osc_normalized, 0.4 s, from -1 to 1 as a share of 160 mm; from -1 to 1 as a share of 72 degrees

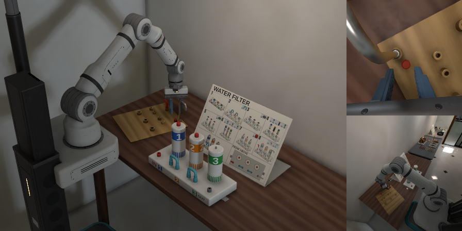R 611 46 62, -14 -17 -98, -79 61 0, 33. Base. Camera -796 -1515 1375, 56 63 -54, 75 -67 0

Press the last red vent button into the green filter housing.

[-0.043, -0.017, -0.173, -0.001, 0.002, 0.001, 0.39, 0.000, 0.000, 0.000]
